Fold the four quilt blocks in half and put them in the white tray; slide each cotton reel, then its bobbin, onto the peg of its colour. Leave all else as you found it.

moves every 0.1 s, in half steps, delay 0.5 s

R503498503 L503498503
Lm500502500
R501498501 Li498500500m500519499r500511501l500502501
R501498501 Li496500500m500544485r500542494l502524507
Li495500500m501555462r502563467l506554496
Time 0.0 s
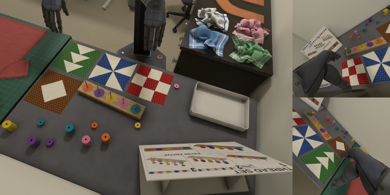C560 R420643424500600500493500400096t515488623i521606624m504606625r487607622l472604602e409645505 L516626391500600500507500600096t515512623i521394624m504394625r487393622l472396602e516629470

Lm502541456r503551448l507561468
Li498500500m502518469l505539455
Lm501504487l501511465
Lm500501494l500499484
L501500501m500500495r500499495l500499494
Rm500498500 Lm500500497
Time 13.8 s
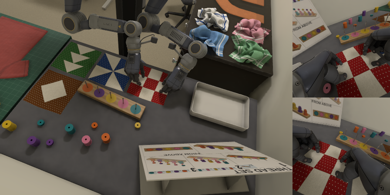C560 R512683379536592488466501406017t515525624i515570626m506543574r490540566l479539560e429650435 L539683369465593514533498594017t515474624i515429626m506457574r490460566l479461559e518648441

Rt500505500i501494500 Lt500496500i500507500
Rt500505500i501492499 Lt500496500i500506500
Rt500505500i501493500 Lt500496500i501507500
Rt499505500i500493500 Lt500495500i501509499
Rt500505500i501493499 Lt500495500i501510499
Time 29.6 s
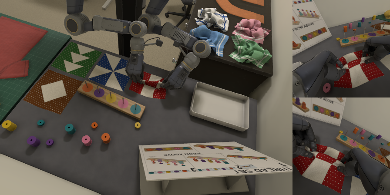C560 R512683377525596491466500406000t515543625i516557627m506543574r490540566l479540559e434648429 L538679370456588516533500594000t516461623i517447624m507455563r490457556l478458551e519648438

Rm500500497r500500497
Rm500500497r500500497l501501498
Rm500500497r500500497l500500498
Rm500500497r500500497l500500498
Rm500500497l500500498
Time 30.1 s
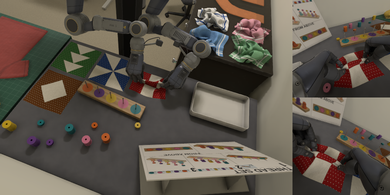C560 R512683378525596492466501406000t515544625i516556627m506543572r490540564l478540558e434648429 L539679370456588516533500594000t516461623i517447624m507455563r490457556l478458551e519648438

Rm500500497r500501497l500501498
Rm500500497l500501498
Rm500500497l500501498
Rm500501498r499501499
Rm500501498l500501499
Rr499501499
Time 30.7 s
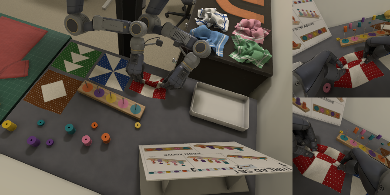C560 R512683378525596492466501406000t514544625i516556627m506544567r491540559l479540554e434648429 L539679370456588516533500594000t516461623i517447624m507455563r490457556l478458551e519648438

Rr500502499
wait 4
R500498506500500500500 L499496501
R500488506499500499500 L499494501
R499478504496498496500 L499490501499500499500
R499470504497500494500t504529487i506469485 L499486501499500496500
R499468504497500494500t503520492i504477491m500501499r500501499l500500499 L499482501
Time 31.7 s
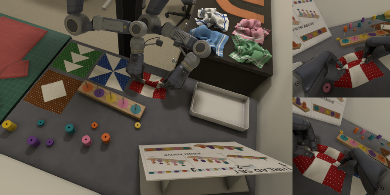C560 R512683378525596492466501406000t514544625i516555627m506545563r490543556l478542551e434648429 L539679370456588516533500594000t516461623i517447624m507455563r490457556l478458551e519648438

R500466503497500494500t503519493i504479492 L499480501499500496500e493492490
R499468501499500496500 L499478501
R499468501499500496500 L499476501499500496500
R499468504499500496500m500499500r500500501l500500501 L499474501
R499468504499500496500 L499472501499500496500
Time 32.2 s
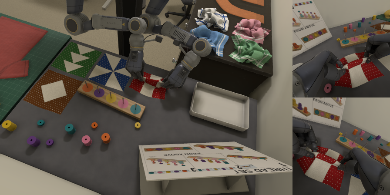C560 R513678379528595490467500406000t514544625i516555627m506545563r490543556l478542551e434649430 L538677370458589515533500594000t516461623i517447624m507455563r490457556l478458551e519648438

R499468504499500496500 L499470501
R497470503499500496500l501500500 L497466503499502496500
R499470501e500492486 L497464503499500496500
R499470501499500499500e501490482 L499464501499500496500
R500474503499500499500 L499470501
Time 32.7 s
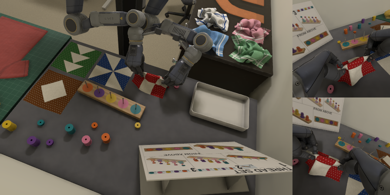C560 R513669379532594489467500406000t514543625i516555627m506545562r490544556l478542551e433648429 L538670370460591514533499594000t516461623i517447624m507455563r490457556l478458551e517646437

R500482503500500497500 L499478501499500499500
hold
hold
hold
hold
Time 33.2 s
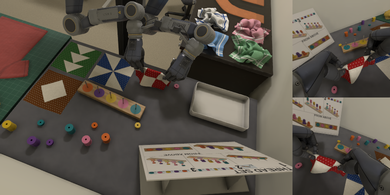C560 R512661379535593488467500406000t514543625i516555627m506545562r490544556l478542551e434647426 L538662370464592513533500594000t516461623i517447624m507455563r490457556l478458551e516645434

hold
hold
hold
R500496503 L499494501
R500484503e499484499 L499482501e497482497
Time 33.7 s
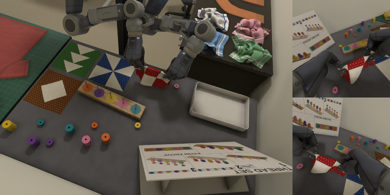C560 R512660379536593488467500406000t514543625i516555627m506545562r490544556l478542551e434646425 L538660370465593513533500594000t516461623i517447624m507455563r490457556l478458551e516644433

R499470501e499468499 L500470503e499468499
R499466501e499464501 L500466503e500462500
R500474503e499474501 L500474503e500472500
L499488501
hold
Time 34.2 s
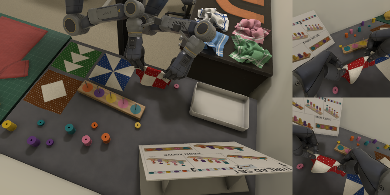C560 R512659379535593488467500406000t514543625i516555627m506545562r490544556l478542551e434646425 L538659370465593513533500594000t516461623i517447624m507455563r490457556l478458551e516644433

hold
hold
hold
B501500501
B506499509
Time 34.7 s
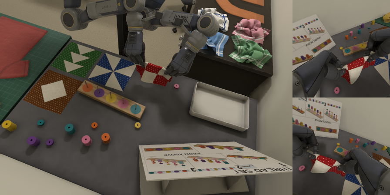C560 R513653379535593488467500406000t514543625i516555627m506545562r490544556l478542551e434639425 L538653370465593513533500594000t516461623i517447624m507455563r490457556l478458551e516637433

B515497524
B526494541
B536493554
B542492563
L500500497 B544492567
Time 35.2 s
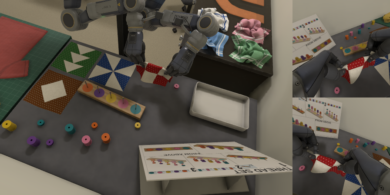C560 R513653379536593488467500406000t514543625i516555627m506545562r490544556l478542551e434640425 L538653370465593512533500595000t516461623i517447624m507455563r490457556l478458551e516637433

B543493566
B539494560
B531494550
Rt503519493 Li505527485 B522496536
B511498518
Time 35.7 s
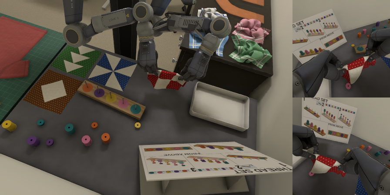C560 R531653365537593496487501401000t514543625i516555627m506545562r490544556l478542551e445640394 L558653362463593505512499599000t516461623i517447624m507455563r490457556l478458551e524637419

hold
hold
hold
hold
hold
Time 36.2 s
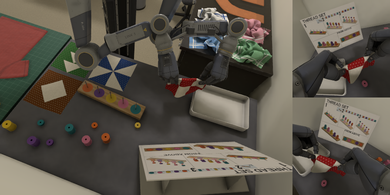C560 R548653359537593502504501400000t514543625i516555627m506545562r490544556l478542551e457640374 L576653359462593499496500600000t516460623i517447624m507455563r490457556l478458551e531637411

hold
hold
hold
hold
hold
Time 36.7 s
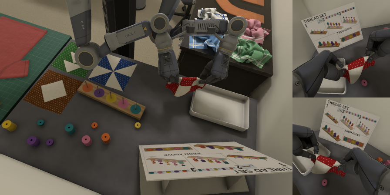C560 R548653360538593502504500400000t514543625i516555627m506545562r490544556l478542551e458640374 L575653360462593499496500600000t516460623i517447624m507455563r490457556l478458551e532637410

hold
Le506504506
Le519518524
Le531528539
L500498503e536528544
Le536524541
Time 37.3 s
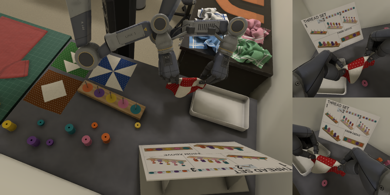C560 R548653359538593502504500400000t514543625i516555627m506545562r490544556l478542551e458640373 L575653360462593499496500600000t516460623i517447624m507455563r490457556l478458551e532637410

Le533520538
Le531516534
Le530514532
Le528512531
Le527508527
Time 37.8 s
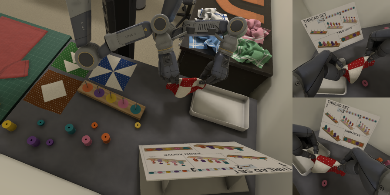C560 R548653359538593502504500400000t514543625i516555627m506545562r490544556l478542551e458640373 L576653360463593499496500600000t516460623i517447624m507455563r490457556l478458551e539643419

Le526506525
Le524506524
Le524504521
Rt503521492i504477491 L501500501
hold
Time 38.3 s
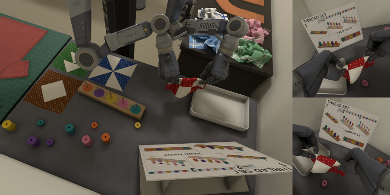C560 R548653359537593502504500400000t514543625i516555627m506545562r490544556l478542551e458640373 L575653360463593499496500600000t516460623i517447624m507455563r490457556l478458551e546647427

hold
Ri504478491
hold
Rt503520493i504480492
R499490501e500490500 L499490501e501490499
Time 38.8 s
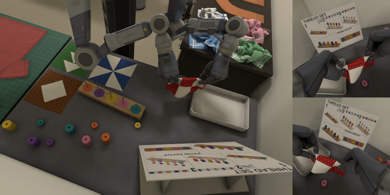C560 R548653359537593502504500400000t514543625i516555626m506545562r490544556l478542551e458640373 L575653360462593499496500600000t516460623i517447624m507455563r490457556l478458551e549647430

R499474501e500476500 L499474501e501476499
R499458501e501462499 L499458501e503462497
R497450503e504456496 L497450503e503456494
R499450501e504456496 L497450503e503456494
R499456501e501458499 L499454501e501458496
R499458501e500458500 L500458500e501458496
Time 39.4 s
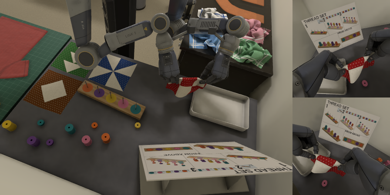C560 R548651359538593502504500400000t513543625i516555627m506545562r490544556l478542551e458637373 L575650360462593499496500600000t516460623i517447624m507455563r490457556l478458551e549645430

R499466501e497460503 L499466501e499460501
R499480501e493472504 L499480501e499470507
hold
L497500503
R499500501
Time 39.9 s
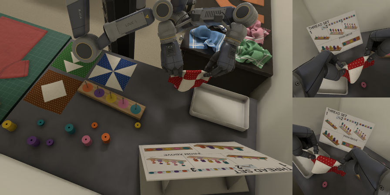C560 R548639359537593502504500400000t513543625i516555627m506545562r490544556l478542551e459628373 L575639360462593499496500600000t516460623i517447624m507455563r490457556l478458551e550636429

hold
hold
R516498501496502499500 L516498496497508497500
R535498498491504497500 L535498490494518494500
R554500497491506497500 L555498484490526493500
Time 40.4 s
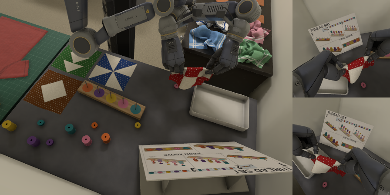C560 R548636359537593502504500400000t513543625i516555627m506545562r490544556l478542551e458622374 L575635360462593499496500600000t516460623i517447624m507455563r490457556l478458551e549630431

R566500498490506496500 L568500483489530492500
R571500502490504496500 L571502485487530490500
R568502505493504496500e561472493 L566502490489528489500
R561502510494504494500t503521492i504477491e557472497 L561502495491526489500
R558502512496504496500t504524490i505474489m500500501e555474504 L557502497491524489500
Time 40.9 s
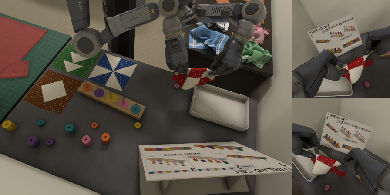C560 R553636359538592497502496400000t513543625i516555627m506545562r490544556l478542551e461621372 L580635358465594499505503600000t516460623i517447624m507455563r490457556l478458551e551629427

R557504514499504496500t503522491i504476490e552476510 L554502500493520490500
R554504517499502496500t503519493i503479492e550476512 L551504503494516489500
R550506521499502496500 L548506505497512489500
R545506522 L542506508497508489500
R543508525503500497500 L538508513500504489500
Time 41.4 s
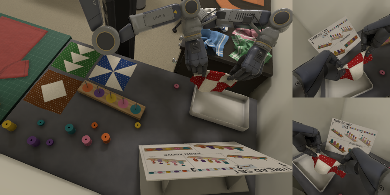C560 R572637359541590489497490401000t514543625i516555627m506545562r490544556l478542551e477614370 L600637355473596498532511594000t516460623i517447624m507455563r490457556l478458551e564622416

R541510527504500496500 L537510517503502489500
R540516531510498496500 L537514525507502487500e528494517
R540520537514494497500 L537520534510502487500e533498530
R538524541518492498500t502522492i501479491 L536526544515504487500e531500531
R534526542521492498500t502525490i501476489 L534526548515504487500
